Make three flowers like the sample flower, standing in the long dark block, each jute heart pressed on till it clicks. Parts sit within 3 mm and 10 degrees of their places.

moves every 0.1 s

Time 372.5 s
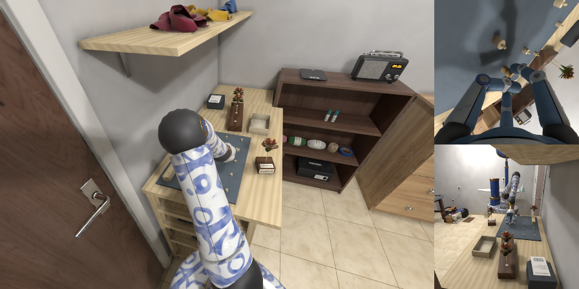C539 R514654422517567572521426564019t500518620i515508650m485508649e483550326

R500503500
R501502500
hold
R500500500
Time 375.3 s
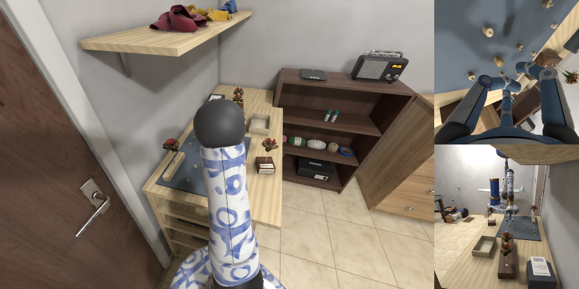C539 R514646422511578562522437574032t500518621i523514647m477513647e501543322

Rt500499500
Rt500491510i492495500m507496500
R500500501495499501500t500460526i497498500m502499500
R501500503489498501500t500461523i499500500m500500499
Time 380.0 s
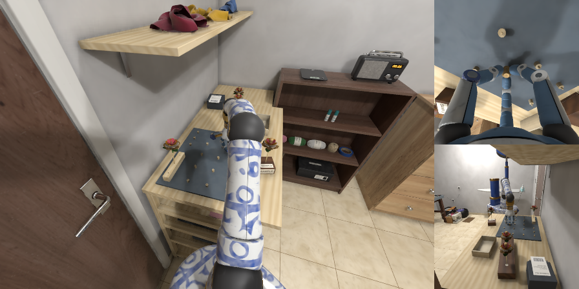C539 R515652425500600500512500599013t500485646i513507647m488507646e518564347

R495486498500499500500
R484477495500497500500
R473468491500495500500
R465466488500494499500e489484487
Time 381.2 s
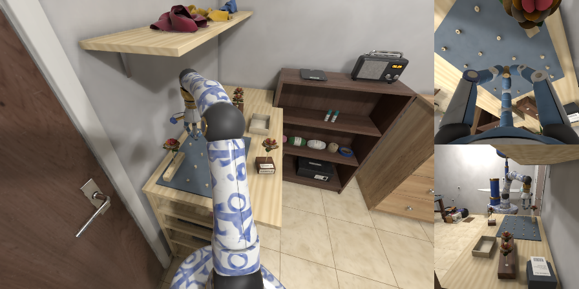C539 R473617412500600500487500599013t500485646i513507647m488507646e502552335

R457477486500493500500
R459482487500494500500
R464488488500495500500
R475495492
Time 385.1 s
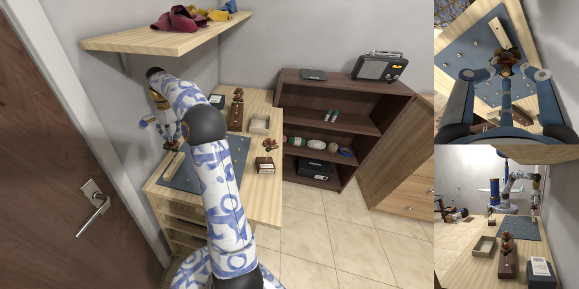C539 R450614403500600500476500597023t500481646i517510647m483510647e493552332

R500498500
hold
hold
hold
Rt500504500i495497500m505497500
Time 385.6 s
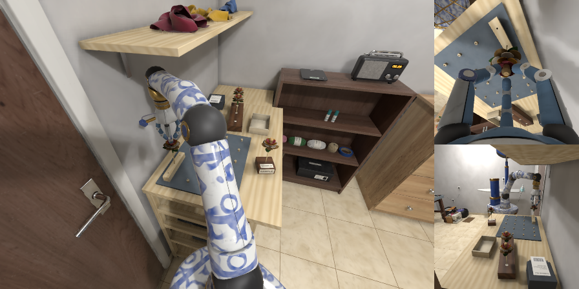C539 R450614403500600500476500597023t500481646i517510647m483510647e493552332

R501501500499500499500
Rt500504501i495497500m505497500
R500501500t500504500i495497499m505497499
Rt500505500i497498500m501500500
R500501500t500504498i494497497m506497497
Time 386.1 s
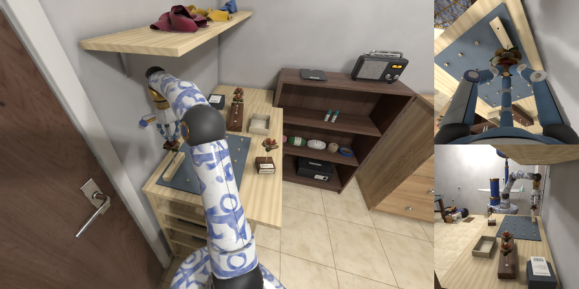C539 R450614403500600500476501597013t500486647i512507647m488507647e492552333

R500503500t500505497i492495495m508495495
R500505500
R500506500i493496496
R499509500m507497497
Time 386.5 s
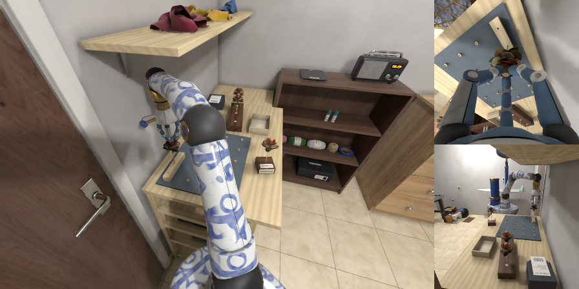C539 R450615403500600500476500597012t500486646i512506646m488506646e492552333

R499511500
R499513500500500500500t500506498i492496497m508496497
R499514501t500507497i491495495m510495495
R500513501i490494496m511494495
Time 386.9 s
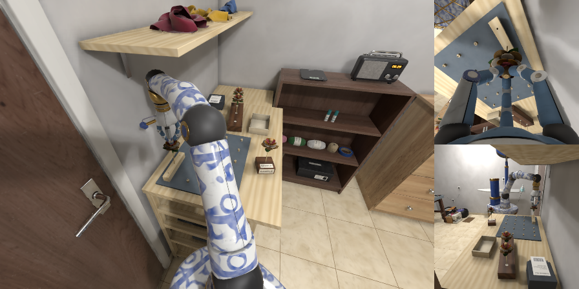C539 R450616403500600501477499597012t500486646i511507645m487507646e492552333

R500514501t500508497i489493495m513493494
Rt500508496i489493494m514492493
Rt500509496i487492494m515491492
hold
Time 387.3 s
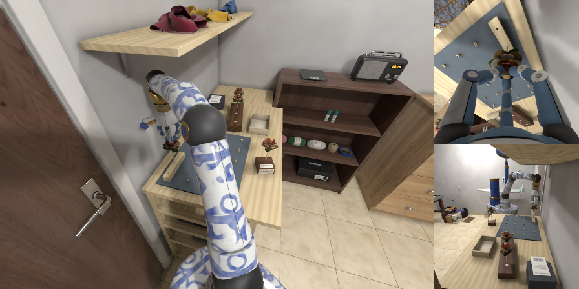C539 R450616403500600501477499597011t500487645i511507645m487507646e492552333

Rt500511496i486491493m517490491
Rt500511495i485490492m518490490
Rt500512494i484490490m519489489
R500510501t500513494i483489490
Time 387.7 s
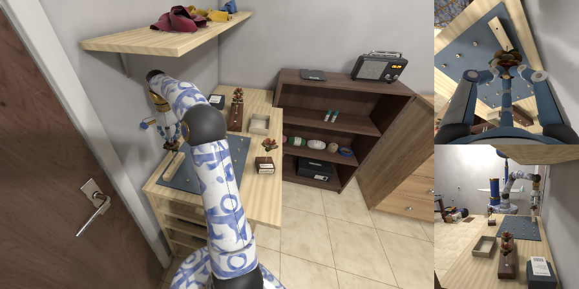C539 R450616403500600501477499597011t500487645i511507645m488508646e492552333

R500506501t500514493i482488489m520488487
R500503501i481488489m521487487
R500500500t500516492i480487487m522487486
R500498500i478487486m523486485
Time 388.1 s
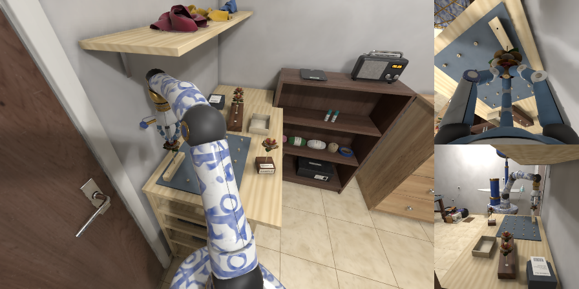C539 R450616403500600500477500597011t500487646i511507645m488507646e492552332

R500496500t500518490i477487485m524486484
R500495500t500519489i476486484m525486483
R500496500t500520489i476486483m526486482
Rt500520488i475485482m527485481
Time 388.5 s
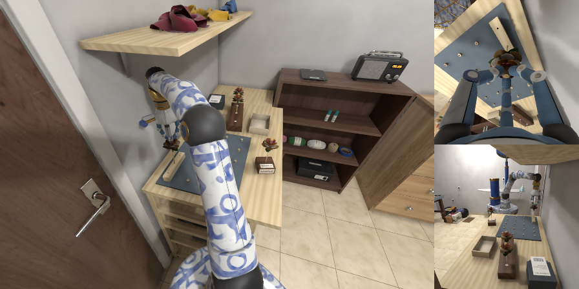C539 R450614403500600500476500597011t500486646i511506646m488507646e492552332

hold
hold
R500501500
R500503500
R500504500
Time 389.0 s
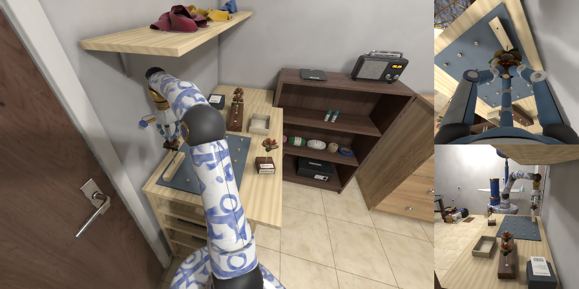C539 R450615403500600500476500597011t500487646i511506646m488507646e492552332

R500503500
R500502500
hold
hold
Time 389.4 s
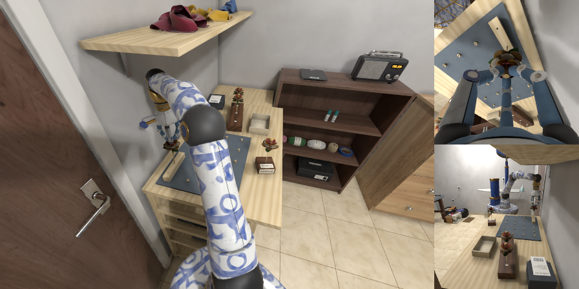C539 R450616403500600500476500597011t500487646i511506646m488507646e492552333

hold
R501499500t500511495i486492492m514492492
R501498500t500499500i499500500m501500500
R500497500i501500500m499500500
R500496500t500499500i501501500m499501500
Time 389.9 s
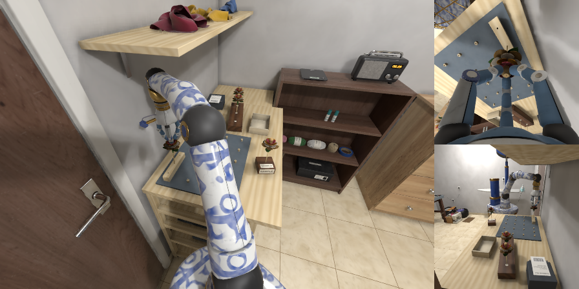C539 R450615403500600500476500597015t500484646i512507646m486508647e492552332

R500494499502500501500t500499499i501501499m499501499
R500492499504499502500t500498499i502501499m498501499
R501490497508497503500t500490500i509505500m492505499
R502490497512496505500t500487501i512506501m490506500
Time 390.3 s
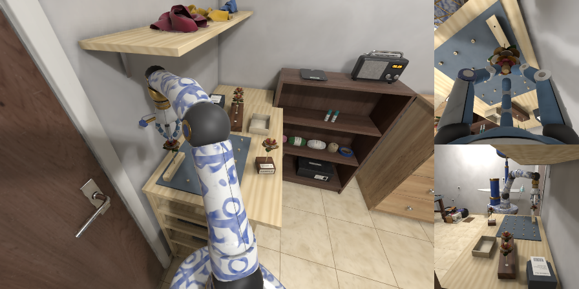C539 R450611402497600509474491596026t500478646i517510646m482510646e494548328

R504493495515495507500t500491501i509505501m492505500
R504497494516494507500
R504500493517494507500
R504501493517494508500
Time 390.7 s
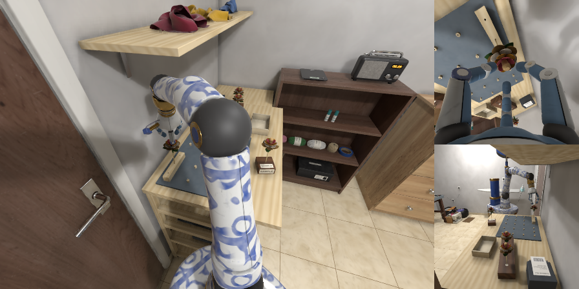C539 R451610401485594532469465588040t500472647i524514647m476514646e501539313

R505501493517494508500
R505501493517494507500
R504502493517494507500
R503502493516494508500
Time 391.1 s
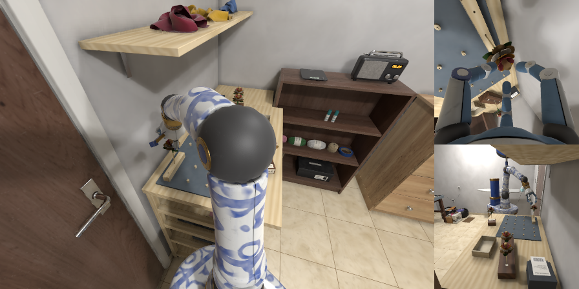C539 R453611398471580552467441573040t500472647i524514647m475514646e505534298

R503502494515494507500
R502502495514494507500
R502501496512495506500
R503500497509497504500
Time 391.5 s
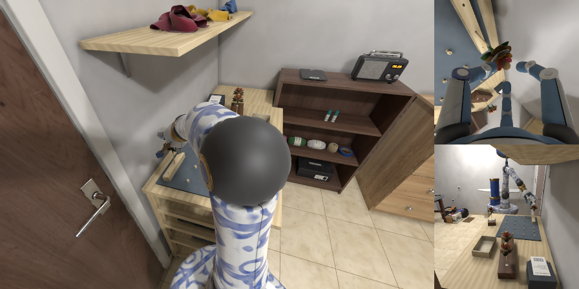C539 R454611397461566564468425558040t500472647i524514647m475514646e506532289

R501500497507498503500
R500501498506498503500
R501501498506498502500
R502500498506498502500
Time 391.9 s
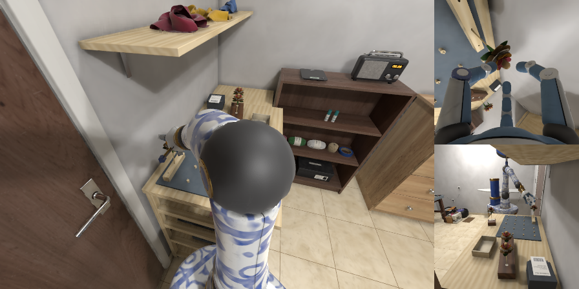C539 R454611395457559569469419550040t500472647i524514647m475514646e507532287

R501500498506498503500
R501500500505498502500
R501499501503499501500
hold
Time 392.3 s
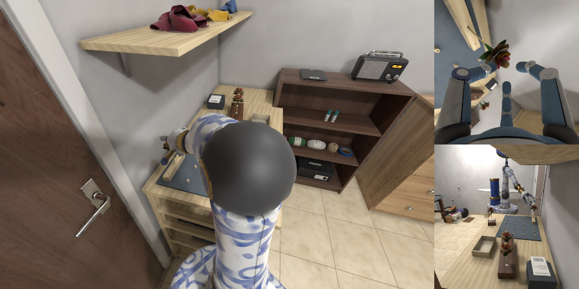C539 R455611395454554571471416545040t500472647i524514647m475514646e507532286

hold
R500500500
hold
Rt500487500i499499500m502499500
Rt500476502
Rt500475501
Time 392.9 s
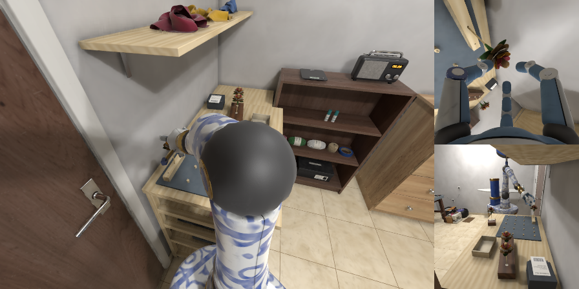C539 R455611395454554571471416545047t500460647i523513647m477514646e507532286

Rt500478500
Rt500483499
Rt500488499
Rt500491500
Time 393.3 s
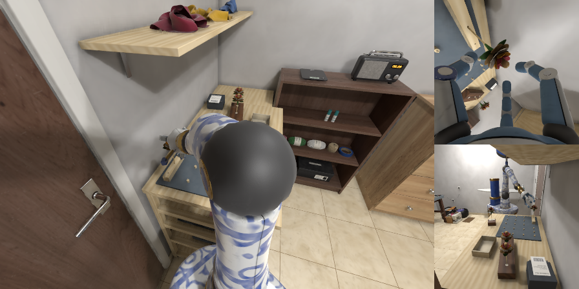C539 R455611395454554571471416545063t500435647i523513647m477513646e507532286

Rt500493500
Rt500493500
Rt500493499
Rt500493499
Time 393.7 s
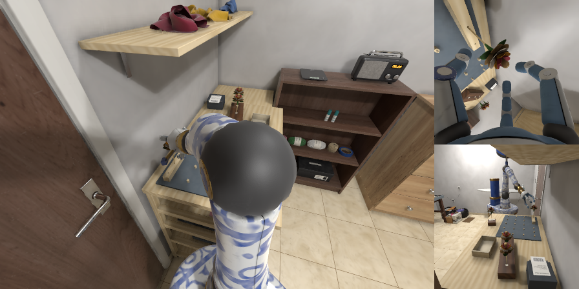C539 R455611395454554571471416545069t500426647i523513647m477513646e507532286

Rt500494499
hold
hold
R499503503t500498500
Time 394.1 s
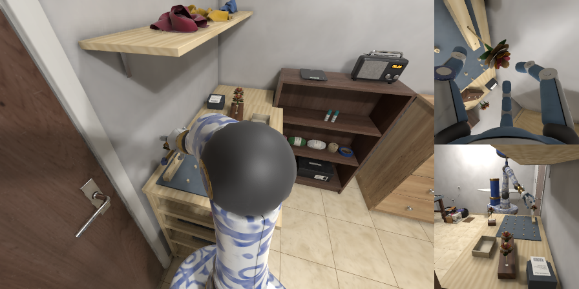C539 R455611395454554571471416545073t500420646i523513647m477513646e507532286

R497506506
R495509511t500498499
R494511512
R495510510t500499500
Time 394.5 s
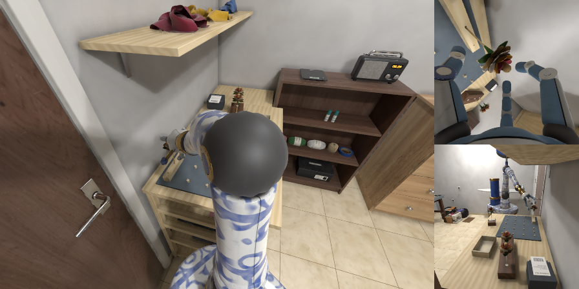C539 R453615399454554571471416545074t500418646i523513647m477513646e507533293

R496507506
R498503503
R499501502
hold
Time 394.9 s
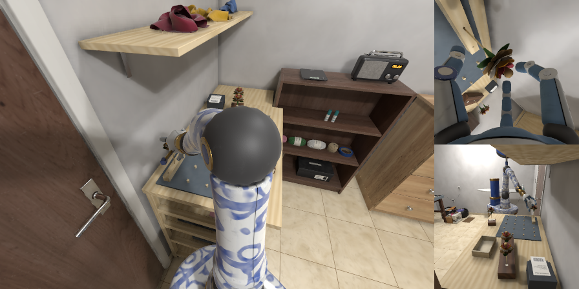C539 R452617401454554571471416545074t500418646i523513647m477513646e506533296

hold
R500500500
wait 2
Ri497499501m502498501
hold
Rm502499501
Ri498498501m503499501
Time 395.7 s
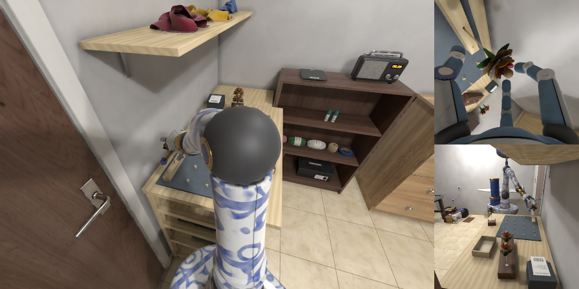C539 R452617401454554571471416545071t500418646i520512648m479512648e506533297

Ri498498501
Ri498498501m503499501
Ri497499501m502498501
Ri497499500m502498500
Ri496498500m503498500
Ri496498499m504498500
Ri496498499
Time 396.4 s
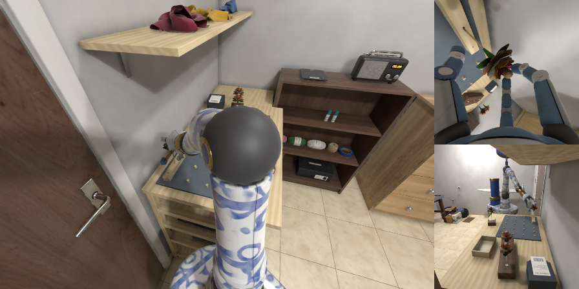C539 R452617401454554571471416545064t500418646i515509649m484509649e506533297

Ri496497499m504498499
Ri496497499m505497498
Ri496498499m506497498
hold
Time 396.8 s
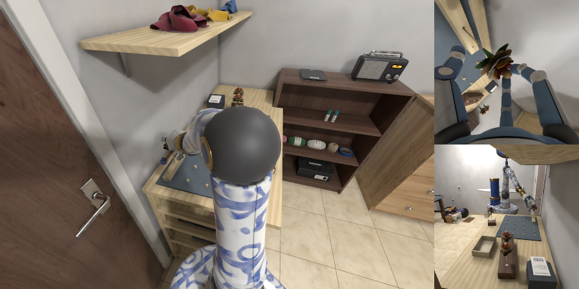C539 R452617401454554571471416545061t500418646i514507649m485508649e506533297

R500499500
R500497500m504499498
R501495501
R501492501
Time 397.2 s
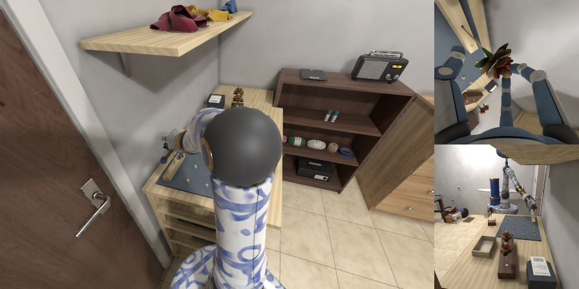C539 R452615401454554571471416545060t500418646i514507649m486507648e507533296

R501488501
R500485501
R501482501
R501479501
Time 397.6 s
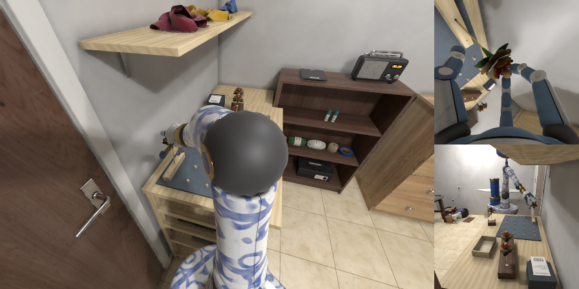C539 R452608402454554571471416545060t500418646i514507649m486507648e507533292

R500479501500501500500
R498480501500502500500
R495481501500503500500
R494481501500504500500
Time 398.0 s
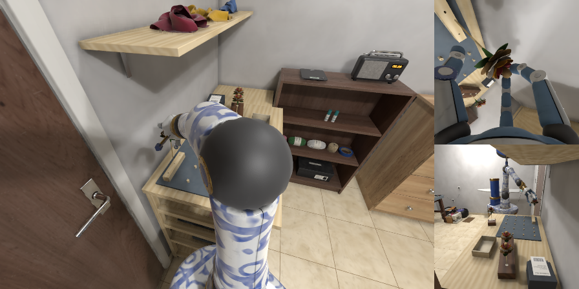C539 R451600402456553572472415546060t500418646i514507649m486507648e507532288

R494481501500505500500
R493479502500505500500
R490477503500506500500
R489476504500506500500
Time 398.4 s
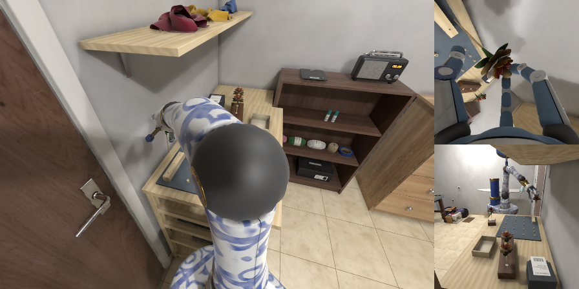C539 R448590403462553576476415547060t500418646i514507649m486507648e505532285

R491480504500505500500
hold
R499498500500501500500
hold
